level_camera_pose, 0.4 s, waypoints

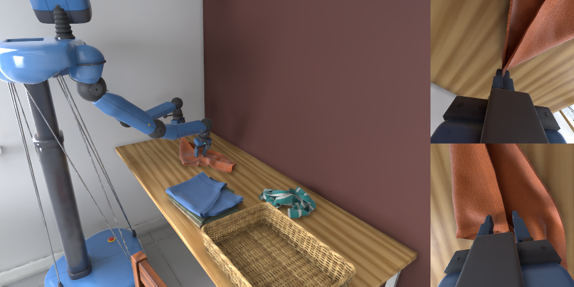R -94 767 1628, -18 94 29, 86 1 52, 44. L -242 723 1812, 0 100 0, -44 0 -90, 4. Base. Camera 805, 0 39 92, 100 0 0
R477692657482594529586501552044 L440681703500600500456500410004 B500500500

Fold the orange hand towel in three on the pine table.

R477692657482594530586500551035 L439681703500600500455500411002
